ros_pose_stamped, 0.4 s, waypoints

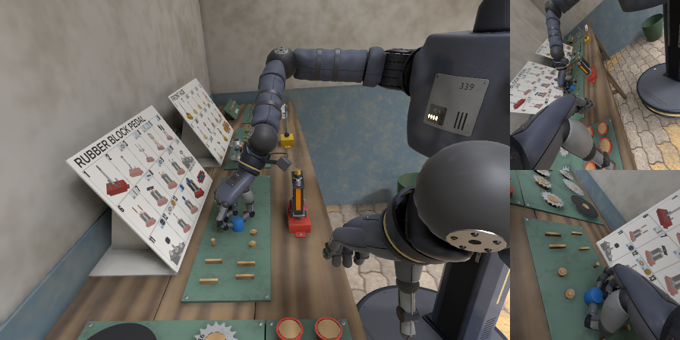R 594 -117 14, 0 0 -100, 95 30 0, 13, tips 17 27 107, 19 66 108, 6 43 67, -9 40 60, -21 39 54. L 496 265 140, 1 0 -100, 11 99 0, 96, tips 15 12 123, 21 -106 124, 4 -106 125, -13 -107 122, -28 -104 102. Base. Camera 708 494 447, -24 -87 -42, -95 30 -7
right_pose: {position: {x: 0.5944, y: -0.1173, z: 0.0139}, orientation: {x: 0.592, y: 0.806, z: -0.001, w: 0.002}}
right_gripper: {position: 0.0130}
right_thumb: {thumb_x: 0.0167, thumb_y: 0.0266, thumb_z: 0.1065}
right_index: {index_x: 0.0189, index_y: 0.0660, index_z: 0.1077}
right_middle: {middle_x: 0.0064, middle_y: 0.0432, middle_z: 0.0670}
right_ring: {ring_x: -0.0094, ring_y: 0.0397, ring_z: 0.0598}
right_little: {little_x: -0.0210, little_y: 0.0394, little_z: 0.0541}
left_pose: {position: {x: 0.4960, y: 0.2646, z: 0.1403}, orientation: {x: 0.054, y: 0.999, z: 0.001, w: 0.005}}
left_gripper: {position: 0.0960}
left_thumb: {thumb_x: 0.0150, thumb_y: 0.0120, thumb_z: 0.1231}
left_index: {index_x: 0.0211, index_y: -0.1057, index_z: 0.1242}
left_middle: {middle_x: 0.0040, middle_y: -0.1062, middle_z: 0.1253}
left_ring: {ring_x: -0.0126, ring_y: -0.1069, ring_z: 0.1215}
left_little: {little_x: -0.0282, little_y: -0.1044, little_z: 0.1022}
base: {forward: 0.0000, left: 0.0000, turn_left: 0.000}

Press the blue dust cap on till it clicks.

right_pose: {position: {x: 0.5927, y: -0.1166, z: 0.0321}, orientation: {x: 0.592, y: 0.806, z: -0.001, w: 0.002}}
right_gripper: {position: 0.0000}
right_thumb: {thumb_x: 0.0189, thumb_y: 0.0448, thumb_z: 0.0980}
right_index: {index_x: 0.0211, index_y: 0.0477, index_z: 0.0979}
right_middle: {middle_x: 0.0064, middle_y: 0.0432, middle_z: 0.0640}
right_ring: {ring_x: -0.0094, ring_y: 0.0408, ring_z: 0.0568}
right_little: {little_x: -0.0210, little_y: 0.0404, little_z: 0.0521}
left_pose: {position: {x: 0.4960, y: 0.2647, z: 0.1406}, orientation: {x: 0.054, y: 0.999, z: 0.001, w: 0.005}}
